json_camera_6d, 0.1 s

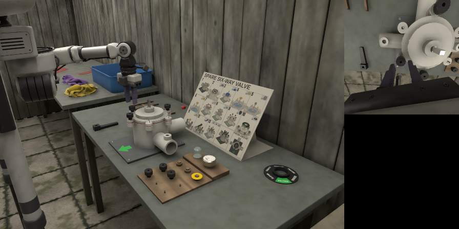R -181 -63 1157, 3 93 36, 76 21 -61, 34. Base. Camera 1310, -3 -93 -37
{"arm": {"position": [-0.181, -0.063, 1.157], "rotation": [0.646, -0.298, 0.703, 0.763, 0.210, -0.612], "gripper": 0.034}, "base": [0.000, 0.000, 0.000]}

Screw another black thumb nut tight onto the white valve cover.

{"arm": {"position": [-0.165, -0.074, 1.118], "rotation": [0.481, -0.334, 0.811, 0.876, 0.146, -0.459], "gripper": 0.040}, "base": [0.000, 0.000, 0.000]}
